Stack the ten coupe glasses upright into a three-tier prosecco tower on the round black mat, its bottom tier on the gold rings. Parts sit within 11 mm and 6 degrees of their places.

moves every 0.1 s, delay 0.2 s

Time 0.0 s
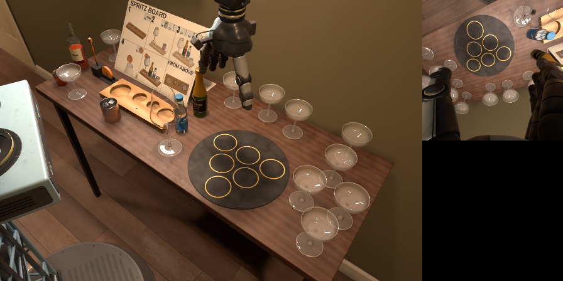C546 R514630423500600500454500589152t500408676i530590678m500590678r470590678e445488368

hold
B505500500
B517500500
B529500500
B533500501
B525500501
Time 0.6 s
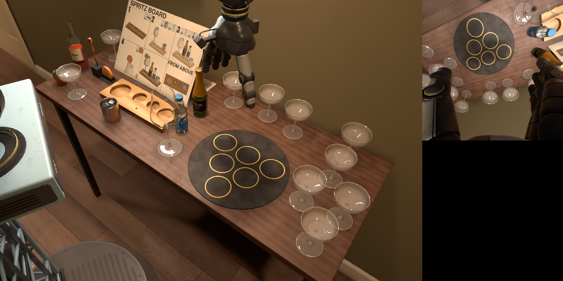C546 R520630426501600500454500589152t500408676i530590678m500590678r470590678e450488371

hold
hold
hold
hold
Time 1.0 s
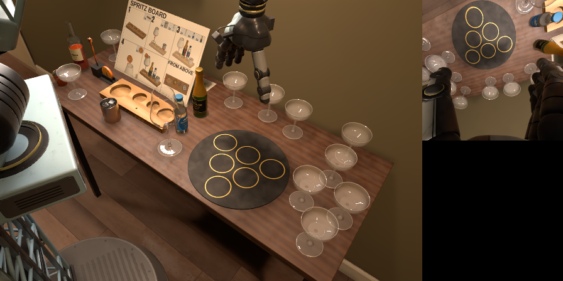C546 R525630429500600500454500589152t500408676i530590678m500590678r470590678e456488374

R507504498t500501500i500499500m500499500r500499500
R513507495t500504500i500496500m500496500r500496500
R525514491500499500500t500507500i500493500m500493500r500493500
R536521488500498500500t500509500i500491500m500491500r500491500
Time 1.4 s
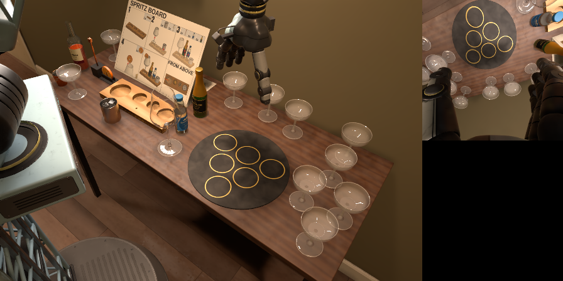C546 R528631428501600500454500589152t500409676i530588678m500588678r470588678e458489374

R543525484500498500500t500510500i500490500m500490500r500490500
R546526483500498500500t500509499i500490499m500490499r500490499
R547526483500497499500t500507499i500490499m500490499r500490499
R547527484501497499500t500506500i500490500m500490500r500490500
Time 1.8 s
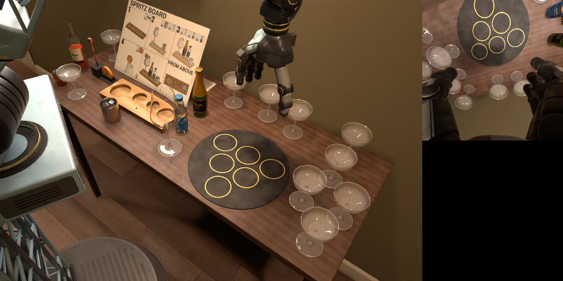C546 R542640423500600499452500588134t500420677i530577679m500577679r470577679e468495373

R547527483501498499500t500506500i500495500m500495500r500495500
R548527483500498499500t500507500i500495500m500495500r500495500
R548527483500497499500t500500499i500499500m500499500r500499500
R546527484500497499500t500501500i500496500m500496500r500496500
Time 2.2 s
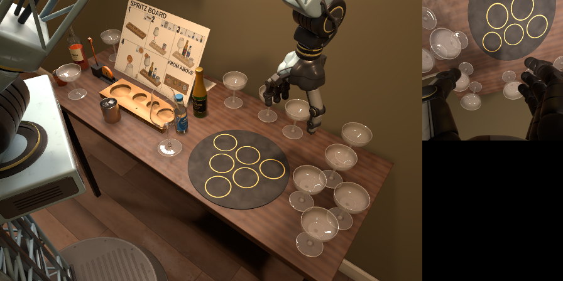C546 R564652415499600500448500586115t500428676i530566678m500566678r470566678e488511370

R546526483500497499500i500499500m500499500r500499500
R547526484t500504500
R545525485500498499500i500499500m500499500r500499500
R540523487500497499500t500506500i500498500m500498500r500498500
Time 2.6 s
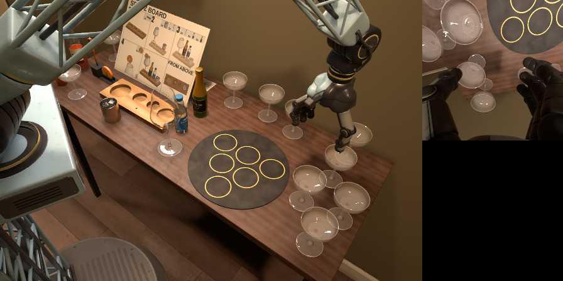C546 R584663408499600500445500583112t500429676i530564678m500564678r470564678e501526367

R530517490t500503500i500501500m500501500r500501500
R519510494i500501500m500501500r500501500
R509504497
hold
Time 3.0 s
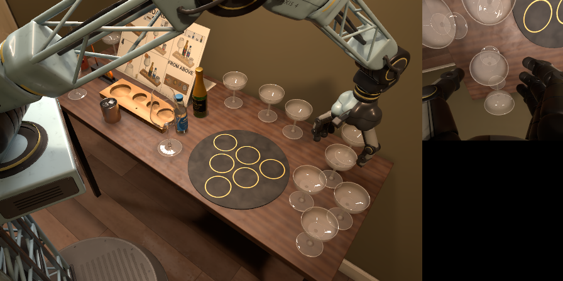C546 R597671403499600500443500582107t500433676i530564678m500564678r470564678e509539366

hold
hold
hold
R500505499
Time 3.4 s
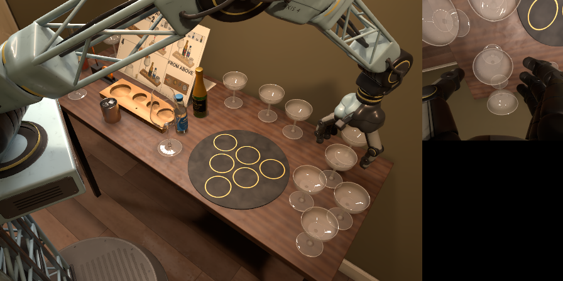C546 R598671403500600500443500582107t500433676i530564678m500564678r470564678e509539366

R500511499
R500517499
R500518500
R499516500
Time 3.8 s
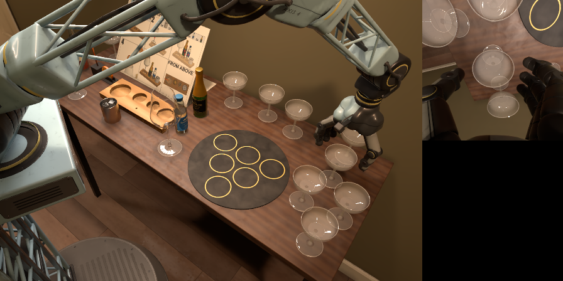C546 R598675403500600500443500582107t500433676i530564678m500564678r470564678e510541366

R499511500
hold
R500501500
hold
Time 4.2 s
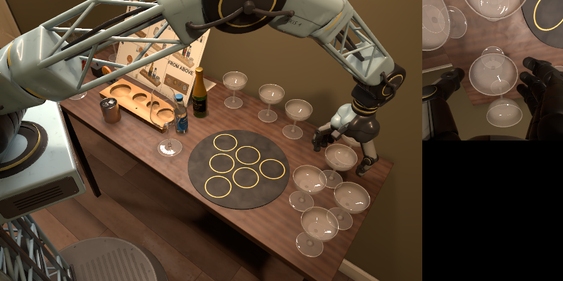C546 R597680403500600500443500582107t500433676i530564678m500564678r470564678e511544366

hold
Rt500508501i500494501m500494501r500494501
Ri500494500m500494500r500494500
Rt500508500i500494500m500494500r500494500
Rt500508500i500494500m500494500r500494500
Rt500508500i500494500m500494500r500494500
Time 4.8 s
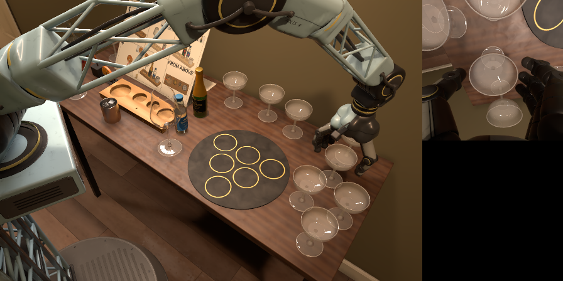C546 R598680403500600500443500582097t500439677i530559678m500559678r470559678e511544366

Rt500508500i500494500m500494500r500494500
Rt500508500i500494500m500494500r500494500
Rt500508500i500495500m500494500r500495500
Rt500509500i500496500r500496500
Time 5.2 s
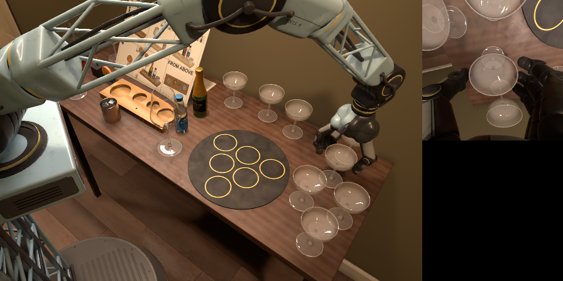C546 R598680403500600500443500582083t500447677i530553678m500554678r470553678e511544366

Rt500509499i500496500r500496500
Rt500509499i500496500r500496500
Rm500493500
R500499500i500497501r500497501
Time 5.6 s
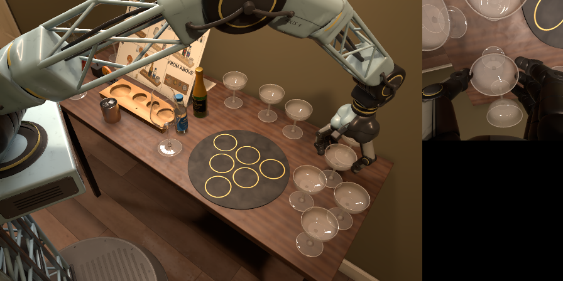C546 R598680403500600500443500582081t500450677i530548678m500555678r470547678e511544366

R500494500t500507500r500497501
R498487501
R490481504
R479479508
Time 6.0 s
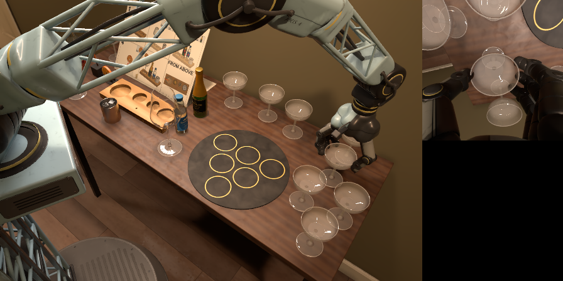C546 R598679403500600500443500582081t500451677i530547679m500555678r470544679e511544366

R465481513500501500500
R455483516
R449488516500502501500
R447492513
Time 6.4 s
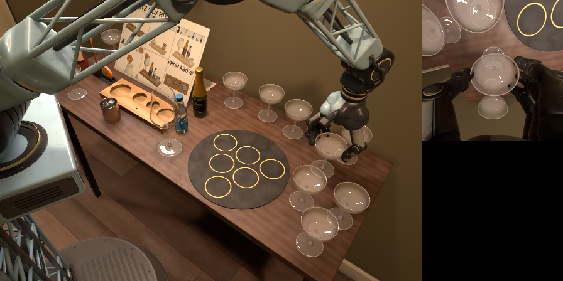C546 R587671407500600500443500583081t500451677i530547679m500555678r470544679e506534367

R446496510500502501500
R445497509
R445499509500501501500
R445501508500502501500
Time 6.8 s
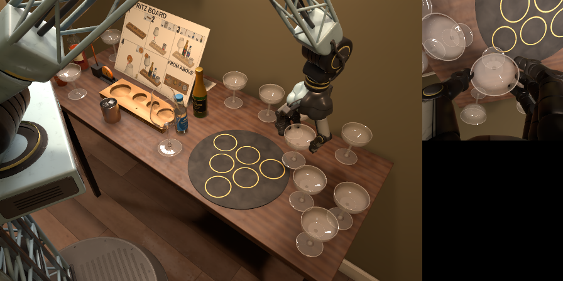C546 R562668413501600500446500584081t500451677i530547679m500555678r470544679e493517371

R445504507
R445505506500502501500
R445506505
R446507504
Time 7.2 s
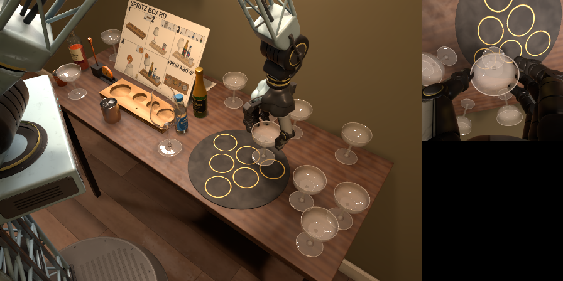C546 R539670416500600500448500585081t500451677i530547679m500555678r470544679e484508375

R449508504
R454507504
R466505503
R478503502
